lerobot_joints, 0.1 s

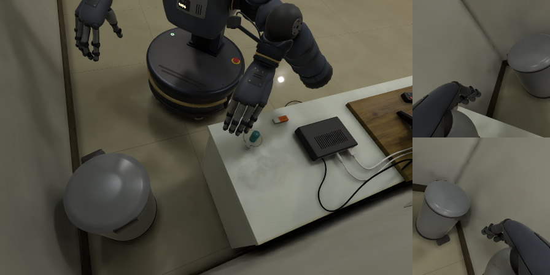R joints 103 36 -77 118 72 -97 78, 487 -92 604, 0 0 -100, 100 0 0, 96, tips 15 -12 123, 21 106 124, 4 106 125, -13 107 122, -28 104 102. L joints 65 60 -30 113 66 -102 35, 515 328 604, 0 0 -100, -100 0 0, 96, tips 15 12 123, 21 -106 124, 4 -106 125, -13 -107 122, -28 -104 102. Torso joints 156. Camera 883 344 1050, -49 -10 -86, -41 90 13
{"right_j1.pos": 103.3, "right_j2.pos": 36.5, "right_j3.pos": -77.2, "right_j4.pos": 118.2, "right_j5.pos": 72.5, "right_j6.pos": -97.3, "right_j7.pos": 78.5, "right_grip.pos": 100, "right_thumb_x.pos": 14.9, "right_thumb_y.pos": -12.0, "right_thumb_z.pos": 123.1, "right_index_x.pos": 21.1, "right_index_y.pos": 105.6, "right_index_z.pos": 124.2, "right_middle_x.pos": 3.9, "right_middle_y.pos": 106.3, "right_middle_z.pos": 125.3, "right_ring_x.pos": -12.6, "right_ring_y.pos": 106.7, "right_ring_z.pos": 121.6, "right_little_x.pos": -28.1, "right_little_y.pos": 104.4, "right_little_z.pos": 102.2, "left_j1.pos": 65.2, "left_j2.pos": 59.5, "left_j3.pos": -29.6, "left_j4.pos": 112.8, "left_j5.pos": 65.9, "left_j6.pos": -101.9, "left_j7.pos": 35.4, "left_grip.pos": 100, "left_thumb_x.pos": 15.0, "left_thumb_y.pos": 12.0, "left_thumb_z.pos": 123.1, "left_index_x.pos": 21.1, "left_index_y.pos": -105.6, "left_index_z.pos": 124.2, "left_middle_x.pos": 4.0, "left_middle_y.pos": -106.2, "left_middle_z.pos": 125.3, "left_ring_x.pos": -12.6, "left_ring_y.pos": -106.9, "left_ring_z.pos": 121.5, "left_little_x.pos": -28.1, "left_little_y.pos": -104.4, "left_little_z.pos": 102.2, "t1.pos": 155.6}

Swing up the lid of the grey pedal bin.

{"right_j1.pos": 103.7, "right_j2.pos": 36.3, "right_j3.pos": -77.0, "right_j4.pos": 117.9, "right_j5.pos": 72.9, "right_j6.pos": -97.4, "right_j7.pos": 78.3, "right_grip.pos": 100, "right_thumb_x.pos": 14.9, "right_thumb_y.pos": -12.0, "right_thumb_z.pos": 123.1, "right_index_x.pos": 21.1, "right_index_y.pos": 105.6, "right_index_z.pos": 124.3, "right_middle_x.pos": 3.9, "right_middle_y.pos": 106.3, "right_middle_z.pos": 125.3, "right_ring_x.pos": -12.6, "right_ring_y.pos": 106.7, "right_ring_z.pos": 121.6, "right_little_x.pos": -28.1, "right_little_y.pos": 104.3, "right_little_z.pos": 102.2, "left_j1.pos": 65.9, "left_j2.pos": 59.2, "left_j3.pos": -29.6, "left_j4.pos": 112.5, "left_j5.pos": 66.1, "left_j6.pos": -102.6, "left_j7.pos": 35.2, "left_grip.pos": 100, "left_thumb_x.pos": 15.0, "left_thumb_y.pos": 12.0, "left_thumb_z.pos": 123.1, "left_index_x.pos": 21.1, "left_index_y.pos": -105.6, "left_index_z.pos": 124.2, "left_middle_x.pos": 4.0, "left_middle_y.pos": -106.2, "left_middle_z.pos": 125.3, "left_ring_x.pos": -12.6, "left_ring_y.pos": -106.9, "left_ring_z.pos": 121.5, "left_little_x.pos": -28.1, "left_little_y.pos": -104.4, "left_little_z.pos": 102.2, "t1.pos": 132.8}
